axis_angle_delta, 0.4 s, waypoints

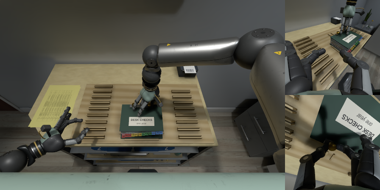R 495 -34 110, 0 0 -100, -55 84 0, 19, tips 0 -19 145, 23 78 145, 0 17 146, -23 81 144. L 348 263 172, 66 -69 -30, -72 -69 0, 38, tips 0 29 144, 23 -101 130, 0 -27 147, -23 -102 129. Base. Head 0 55. Camera 126 2 724, 57 0 -82, 0 -100 0

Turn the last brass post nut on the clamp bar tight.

right position: 0.0 0.0 0.0; rotation: -0.01 -0.05 1.00 6.0; gripper: 1.9; thumb: 0.0 -0.1 0.0; index: 0.0 0.0 0.0; middle: 0.0 0.1 0.1; ring: 0.0 0.0 0.0
left position: 0.0 0.0 0.0; rotation: 0.61 -0.36 -0.70 0.6; gripper: 3.8; thumb: 0.0 0.0 0.0; index: 0.0 -0.2 -0.1; middle: 0.0 0.0 0.0; ring: 0.0 0.0 0.0
base: 0.0 0.0 0.0
